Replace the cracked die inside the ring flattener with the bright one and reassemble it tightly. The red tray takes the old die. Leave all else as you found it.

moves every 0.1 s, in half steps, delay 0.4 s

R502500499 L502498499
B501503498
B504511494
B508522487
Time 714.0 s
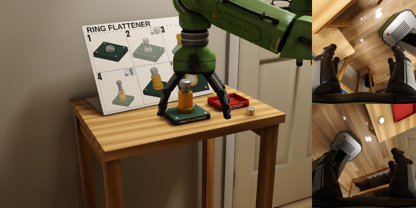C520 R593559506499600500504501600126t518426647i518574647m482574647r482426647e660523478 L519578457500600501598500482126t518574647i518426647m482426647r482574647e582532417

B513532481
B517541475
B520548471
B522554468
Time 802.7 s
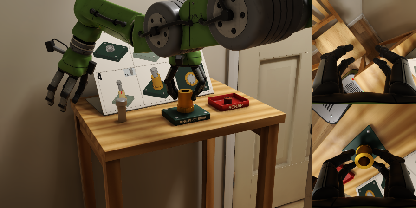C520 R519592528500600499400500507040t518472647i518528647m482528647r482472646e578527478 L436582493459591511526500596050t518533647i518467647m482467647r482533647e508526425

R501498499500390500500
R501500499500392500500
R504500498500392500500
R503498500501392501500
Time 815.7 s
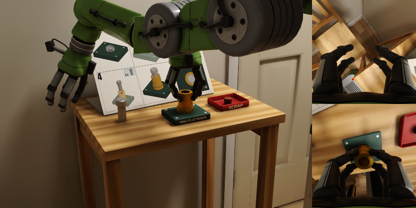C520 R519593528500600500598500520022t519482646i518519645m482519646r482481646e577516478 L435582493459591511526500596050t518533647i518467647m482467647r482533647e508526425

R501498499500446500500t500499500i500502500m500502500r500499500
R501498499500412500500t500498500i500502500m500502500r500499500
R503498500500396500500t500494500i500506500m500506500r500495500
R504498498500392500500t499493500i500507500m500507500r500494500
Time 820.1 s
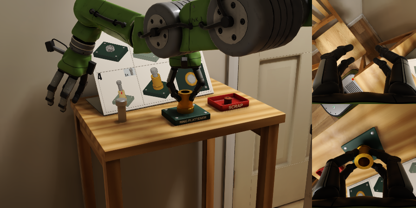C520 R519593528500600500404500528021t519482645i518519646m482519645r482481646e578524478 L436582493459591511526500596050t518533647i518467647m482467647r482533647e508526425

R503496500500552500500
R503496500500538500500t499520491i501468484m501469485r501532484
R504496498500536500500
R504496498500536500500
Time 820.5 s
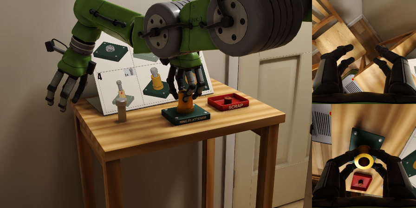C520 R519593528500600500447500585021t519482645i518519646m482519645r482481646e578521478 L435582493459591511526500596050t518533647i518467647m482467647r482533647e508526425

R503496500500536500500
R504496498500536500500
R504496498501538501500
R504496498500538500500
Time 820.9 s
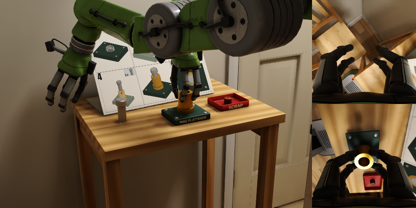C520 R519593528500600500473500596021t519482645i518519646m482519645r482481646e577519478 L435582493459591511526500596050t518533647i518467647m482467647r482533647e508526425

R504496498500536500500t499519491i501469484m501470485r501531484
R503496500500536500500
R504496498500536500500
R504496498500538500500t499520491i501469485m501469485r501532484
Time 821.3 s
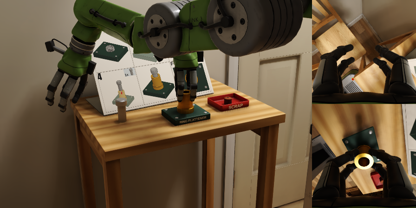C520 R519593528500600500501500600021t519482645i518519646m482519645r482481646e577518478 L435582493459591511526500596050t518533647i518467647m482467647r482533647e508526425

R504496498500538500500i501468485m501469485r501532484
R504496498500538500500i501468485m501469485r501532484
R504496498500538500500i501469485m501469485r501532484
R504496498500538500500i501469485m501470485r501531484
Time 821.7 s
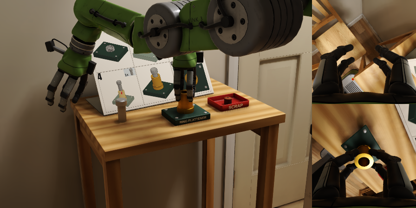C520 R519593528500600500528500596021t519482645i518518645m482519645r482481646e577517478 L436582493459591511526500596050t518533647i518467647m482467647r482533647e508526425

R504498498500498500500t499519491i501470485m501470485r501531484
Ri501470484m501470485r501531484
Ri501469484m501471485r501531484
Ri502469485m502471486r502531485
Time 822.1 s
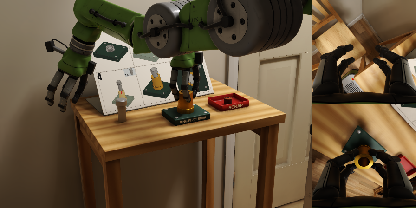C520 R519593528500600500551500586021t519482645i518518646m482519645r482481646e577516478 L435582493459591511526500596050t518533647i518467647m482467647r482533647e508526425

Rt498519491i502470485m502471486r502531485
Ri502470484m502471486r502531484
R503498497500508500500i502470485m502471486r502531485
R504498498500518500500i502470485m502471486r502531484
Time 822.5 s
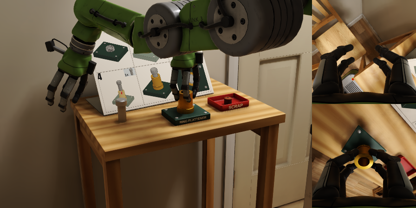C520 R519593528500600500545500589020t520482645i518518646m482518645r482481646e577516478 L436582493459591511526500596050t518533647i518467647m482467647r482533647e508526425

R504498498500522500500i502469484m502471485r502531484
R504498498500524500500t499520491i502469485m502470486r502531484
R503498497500520500500t499521490i502469484m502470485r502532483
R501498499t499522490i502469484m502470485r502532483
Ri502468484m502470485r502531484
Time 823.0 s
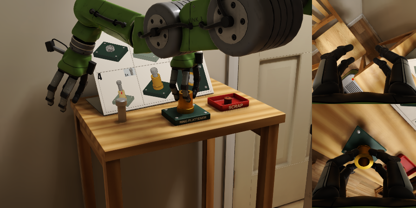C520 R519593528500600500551500586021t519481645i518518646m482519645r482481646e577516478 L436582493459591511526500596050t518533647i518467647m482467647r482533647e508526425

Ri502468483m502470485r502531483
Rt499520491i502471486m502473487r502529486
Rt500509497i501486495m501487496r501514495
Rt500499500i500500501m500500501r500500501
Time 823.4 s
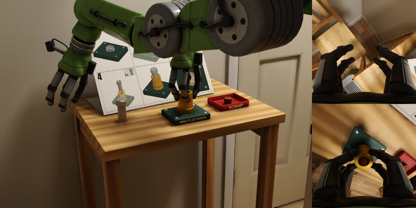C520 R519593528500600500555500584022t519480645i518518646m482518645r482482646e577516478 L436582493459591511526501596050t518533647i518467647m482467647r482533647e508526425

Rt500499500i500501500m500501500r500499500
Rt500499500i500501500m500501500r500498500
Rt500499499i500501499m500502499r500498499
Rt500497499i500502499m500503499r500496499
R501500499500504500500t500492501i500508500m500508500r500491500
Ri500509500m500510500r500490500
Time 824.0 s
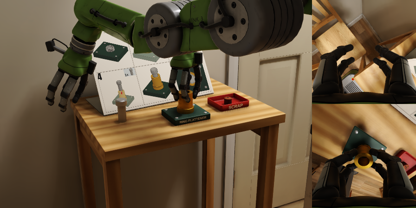C520 R519593527500600500557500582028t519478646i518522647m482520646r482480646e577516478 L436582493459591511526500596050t518533647i518467647m482467647r482533647e508526425

R504498498t499496501i500506500m500506501r500493501
Rr500498501
R503480500 L512498505500506500500
R503454500 L523498513500514500500
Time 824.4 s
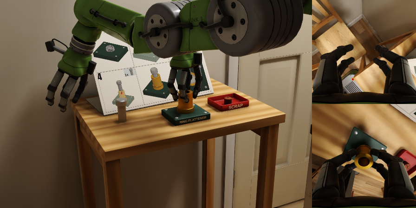C520 R519593528500600500559500580037t519473646i518526646m482525646r482474646e577516478 L436582493459591511526501596050t518533647i518467647m482467647r482533647e508526425

R526446507506512503500 L535496521500522500500
R556452519510528507500 L543496527501530501500
R580470528514540508500 L551496531501534501500
R593486535517546508500 L552496532500534500500
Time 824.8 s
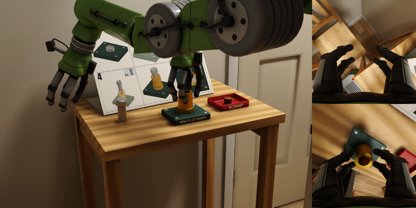C520 R519590528500600500559500580044t518470646i518530646m482530646r482470647e578514478 L437582494460591512530501596050t518533647i518467647m482467647r482533647e509526425

R599498537520548508500 L549496535500534500500
R599504537520550508500 L548498533500532500500
R598504539520552508500 L548500534503534500500
R598502539520552508500 L547500532503534500500
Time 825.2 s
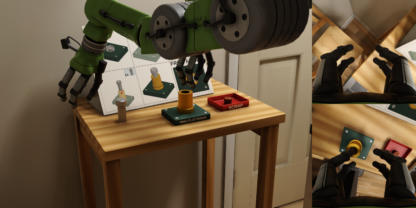C520 R531581533496599509576497565044t518470646i518530646m482530646r482470647e591517471 L446581501463590521550501587050t518533647i518467647m482467647r482533647e512527423

R595500536520550508500 L548498531500534500500
R592502533520548508500 L549496532500534500500
R575502528516538506500 L547498532501532499500
R555502521511528502500 L544500529501530499500
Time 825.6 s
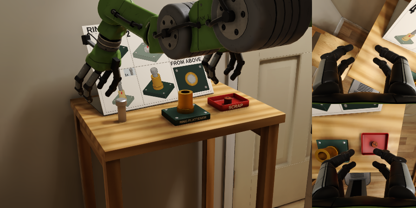C520 R550582541495597523593496536044t518470646i518530646m482530646r482470647e600524465 L456581508468590529568501573050t518533647i518467647m482467647r482533647e514527422

R530500512507516501500 L535498524500526500500
R511500502 L525498517500518500500
L514498508501510499500
hold
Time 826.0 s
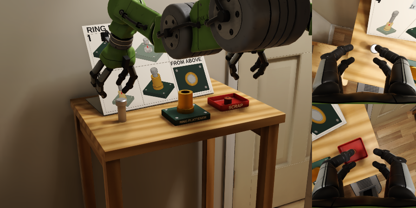C520 R569582548499593537600500502044t518470646i518530646m482530646r482470647e607528458 L467581515476590536584501554050t518533647i518467647m482467647r482533647e515527423

hold
hold
L500498500
Re499490501 L500504500e500494500
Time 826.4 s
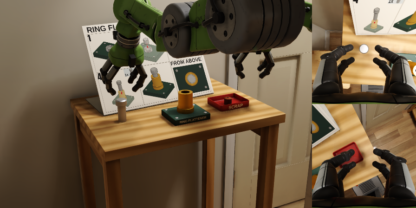C520 R573582550501592540600501495044t518470646i518530646m482530646r482470647e608528457 L473581520482590539591501541050t518533647i518467647m482467647r482533647e515527425

Re499488501 L500524497e500508500
Re500492500 L501544496e501526499
L500554497
L500550497
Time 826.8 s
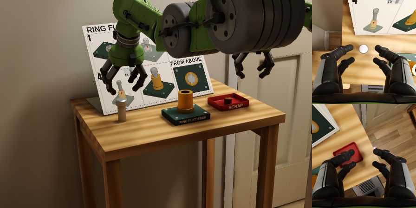C520 R573582550502592540600501495044t518470646i518530646m482530646r482470647e608527457 L472581520482590539591500541050t518533647i518467647m482467647r482533647e515526425

L500542497
L501526499
L501510499
hold
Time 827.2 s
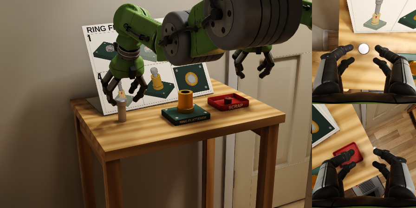C520 R573582550502592540600500495044t518470646i518530646m482530646r482470647e608526457 L472592519482590539591500541050t518533647i518467647m482467647r482533647e515531425

hold
hold
hold
L500498497
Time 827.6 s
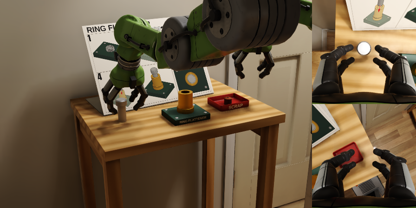C520 R573582550502592540600501495044t518470646i518530646m482530646r482470647e608526457 L472596519482590539591500541050t518533647i518467647m482467647r482533647e515533425

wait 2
L499498499t500499500i500501500m500501500r500499500
Lt500493500i500507500m500507500r500493500
Lt500488500i500512500m500512500r500488500
L501500499t500488500i500512500m500512500r500488500
Lt500488500i500512500m500512500r500488500
Lt500498499i500503499m500503499r500497499
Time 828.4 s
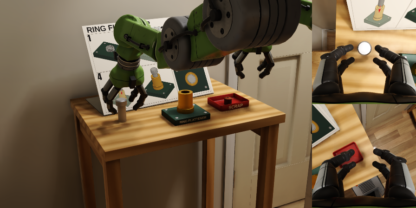C520 R573582550502592540600501495044t518470646i518530646m482530646r482470647e608526457 L472596519482590539591500541048t518531647i518468647m482469647r482531647e515532425

Lt500490496i500515494m500512495r500488495
Lt500482492i500527488m500522489r500478489
Lt500477490i500531485m500526487r500474487
Lm500518491r500482491
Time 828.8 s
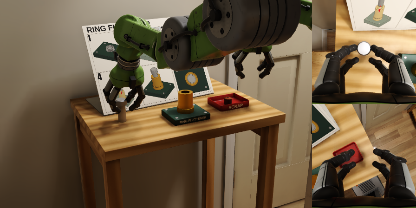C520 R573582550502592540600501495044t518470646i518530646m482530646r482470647e608526457 L472596519482590539591500541030t518522648i518476648m482481647r482519647e515532425

Lt500475490i500533485m500516493r500484493
L506478497
L513452498501502501500
R501498499 L535436503501510501500
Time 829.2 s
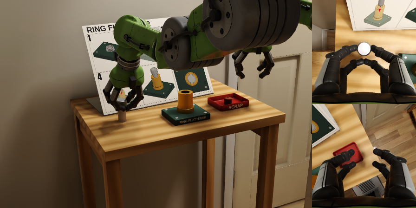C520 R573582550502592540600501495044t518470646i518530646m482530646r482470647e608526457 L472596519482590539591500541027t518521646i518478646m482495640r482505640e515533425

Re499498501 L570436504500518500500e515500490
L591444505500522500500e519510488
L599452507500522500500e518506489
Re499502501 L602456507500524500500e515508495
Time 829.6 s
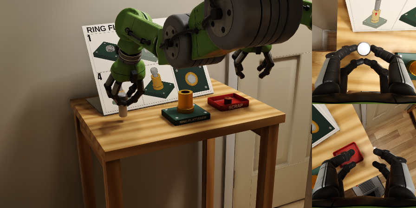C520 R573582550502592540600500495044t518470646i518530646m482530646r482470647e608526457 L476588519483590540592500538027t518520646i518478646m482495642r482505642e516530423

L602454507500524500500
Re499498501 L599456507500524497500e513502504
L598460506500524497500e512502508
L577482505501520499500
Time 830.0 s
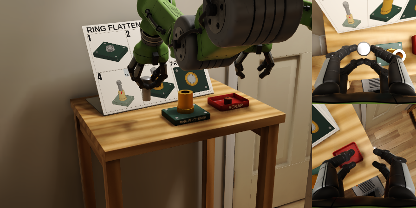C520 R573582550502592540600501495044t518470646i518530646m482530646r482470647e608527457 L496578521489590542597501523027t518520646i518478646m482495642r482505642e520532420

L545510504501512499500
L520518499
hold
hold
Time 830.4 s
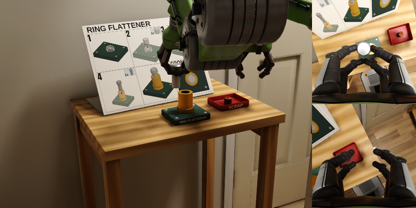C520 R573582550502592540600501495044t518470646i518530646m482530646r482470647e608527457 L516571523496590543600501507027t518520646i518478646m482495642r482505642e523533421

hold
L501496499
L503500500
L504504501
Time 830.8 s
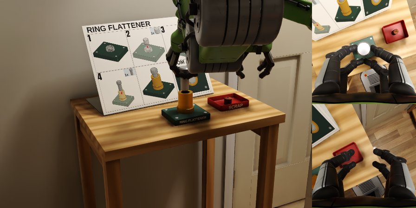C520 R573582550502592540600501495044t518470646i518530646m482530646r482470647e608527457 L518574523498590543600500504027t518520646i518478646m482495642r482505642e523534420

L504506501
L503508500
L501508499
L500508497
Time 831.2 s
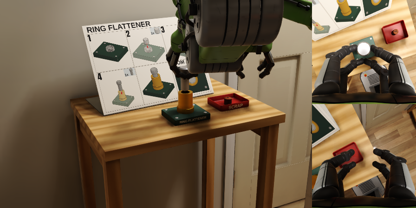C520 R573582550502592540600501495044t518470646i518530646m482530646r482470647e608527457 L519574523498590543600500505027t518520646i518478646m482495642r482505642e523534421

L500512497
L500516497
L500520497
L500524497
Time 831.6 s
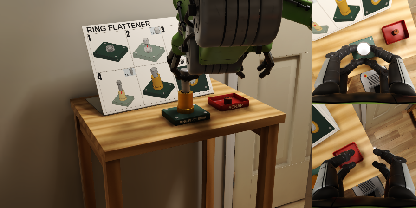C520 R573582550502592540600501495044t518470646i518530646m482530646r482470647e608527457 L519576524498590544600500505027t518520646i518478646m482495642r482505642e523534421

L500528497
L500498500500500500500
L501498499497500500500
hold
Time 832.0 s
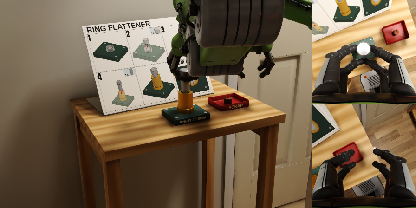C520 R573582550501592540600501495044t518470646i518530646m482530646r482470647e608527457 L519576524498589545600500504027t519520646i518477646m482495642r482505642e523535420

hold
L501500496
hold
L500502497497500500500
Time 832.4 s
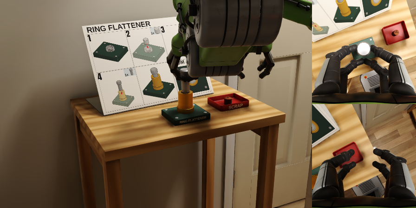C520 R573582550502592540600501495044t518470646i518530646m482530646r482470647e608527457 L519576524497589545600501505027t518520646i518478646m482495642r482505642e523535420

L500506497
L500510497497502500500
L501514496
L500520497
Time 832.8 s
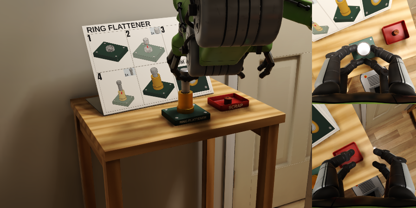C520 R573582550501592540600501495044t518470646i518530646m482530646r482470647e608527457 L519576524497590544600501505027t518520646i518478646m482495642r482505642e523535421

L501524499
L501498499499500499500
hold
hold
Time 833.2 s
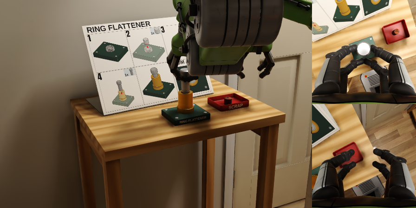C520 R573582550501592540600501495044t518470646i518530646m482530646r482470647e608527457 L519576524498589545600501504027t519520646i518477646m482495642r482505642e523535421

hold
hold
L501492496500500500500
L501494496
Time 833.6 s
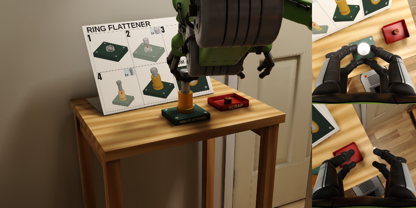C520 R573582550502592540600501495044t518470646i518530646m482530646r482470647e608527457 L519577524498590544600500504027t518520646i518478646m482495642r482505642e523535420

L500500497499500499500
L500504497
L501504499500500500500
L501502499
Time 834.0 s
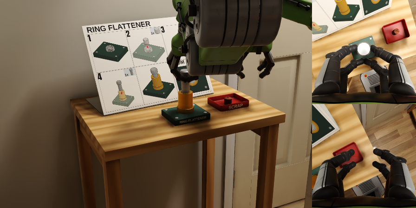C520 R573582550501592540600501495044t518470646i518530646m482530646r482470647e608527457 L519576524498590543600500504027t518520646i518478646m482495642r482505642e523535421

L501502496
L501504496
L500504497
L501502499
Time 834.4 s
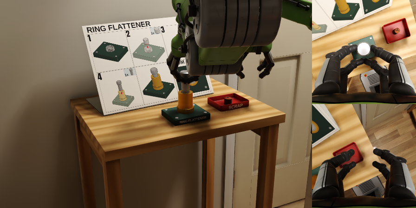C520 R573582550502592540600501495044t518470646i518530646m482530646r482470647e608527457 L519577524498590543600500504027t518520646i518478646m482495642r482505642e523535421

L501502499
L501502499
L500502497
L500502497
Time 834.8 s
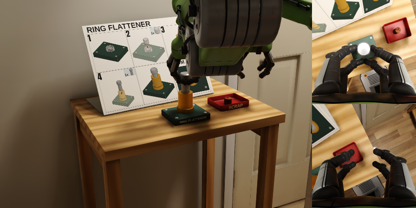C520 R573582550502592540600501495044t518470646i518530646m482530646r482470647e608527457 L519579523498590543600500504027t518520646i518478646m482495642r482505642e523535421

L500504497
L501504499
L501502499
L500502497
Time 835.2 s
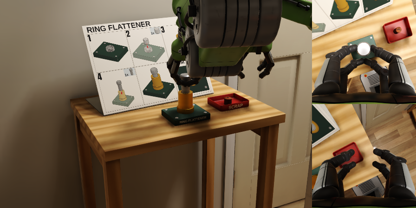C520 R573582550502592540600501495044t518470646i518530646m482530646r482470647e608527457 L519580524498590543600500504027t518520646i518478646m482495642r482505642e523536421

L500502497
L500502497
L501502499
L501504499
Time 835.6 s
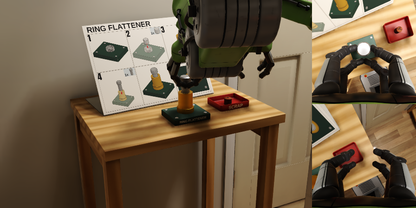C520 R573582550502592540600501495044t518470646i518530646m482530646r482470647e608527457 L519581524498590543600500504027t518520646i518478646m482495642r482505642e523536421

L501504499
L500502497
L500502497
L501502499
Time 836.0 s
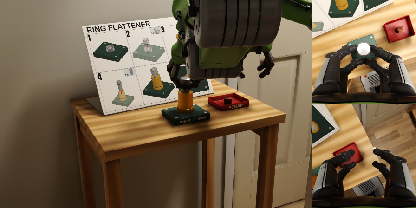C520 R573582550502592540600501495044t518470646i518530646m482530646r482470647e608527457 L519582524498590543600500504027t518520646i518478646m482495642r482505642e523537421

L501502499
L500502497t500476489i499534485m500516491r500484491
L500502497i499534485
L501504496i499534485
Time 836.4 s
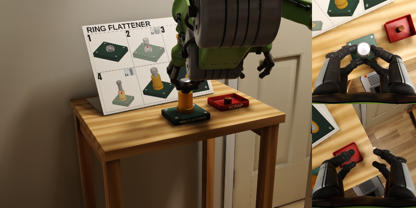C520 R573582550502592540600501495044t518470646i518530646m482530646r482470647e608527457 L519584524498590543600500504027t518520646i518478646m482495642r482505642e523537420

Li499534485
L500504497i499534485
Li499534485
L501500499i498534485
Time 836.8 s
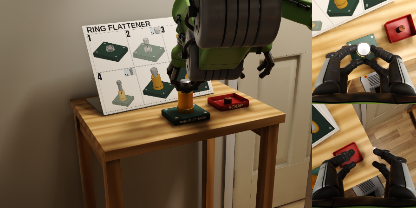C520 R573582550501592540600501495044t518470646i518530646m482530646r482470647e608527457 L519584524498590543600500504027t518520646i518478646m482495642r482505642e523537420

Li498534485
L500500497i498534485
L501496496i498534485
L501498496i498534485
L500496497i498534485
